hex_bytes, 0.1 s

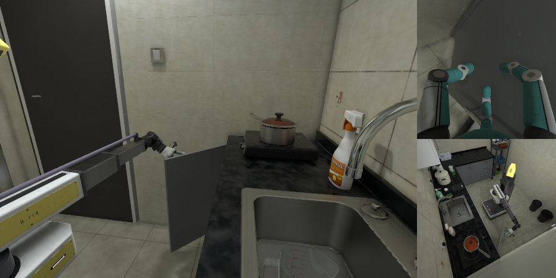R -148 529 1132, 76 64 -5, 26 -37 -89, 54, tips 0 -35 146, 30 17 147, -31 18 146. Camera 1192, 0 31 95, 100 0 0

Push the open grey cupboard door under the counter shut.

80283181E800800800ABF8008268007E67F380081A7F3800
